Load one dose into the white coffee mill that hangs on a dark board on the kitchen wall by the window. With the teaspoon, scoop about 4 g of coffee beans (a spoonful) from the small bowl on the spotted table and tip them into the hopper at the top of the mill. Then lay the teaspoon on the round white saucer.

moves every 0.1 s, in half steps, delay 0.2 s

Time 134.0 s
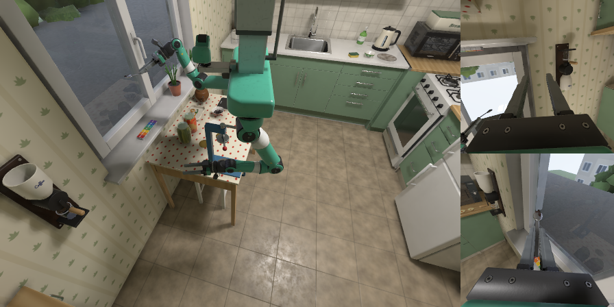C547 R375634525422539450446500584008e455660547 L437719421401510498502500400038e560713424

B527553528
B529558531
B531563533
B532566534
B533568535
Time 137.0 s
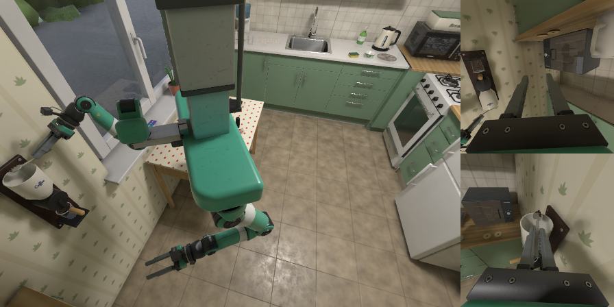C547 R324637374442539429421495562008e396661422 L420719300407510466534500406038e534713344

R503506497547500549500
R503504497542500544500
R502500499535500536500
R502498499
R502496501509500508500
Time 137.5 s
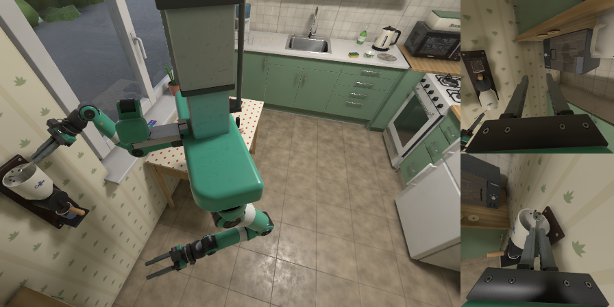C547 R324639373430538440429457556008e398666415 L420719300407510466535500406038e534713344

R504494507491500492500
R506490513479500477500
R508484521465500464500
R511480524458500456500
R514480525453500451500
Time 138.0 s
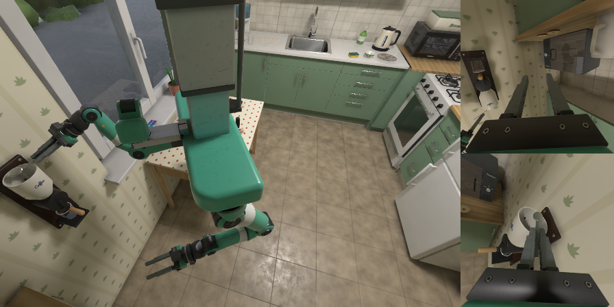C547 R325638373428538442431451553008e398667415 L420719300407510466534500406038e534713344

R513480523453498453500
R510484520461498459500
R507488517470500469500
R505492509482500480500
hold
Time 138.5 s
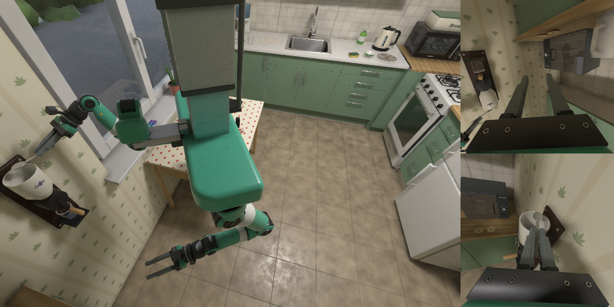C547 R327635378440539431422488561008e396661423 L420719301407510466534500406038e535713344

hold
hold
hold
B500499500
B498496498
B494489494
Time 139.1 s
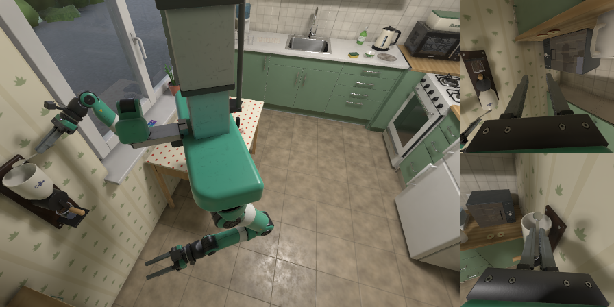C547 R327634379443539427421500562008e396659425 L420719300407510466534500406038e534713344

B489479489
R501500504 B484470485
B480462481
B476455478
B472448474
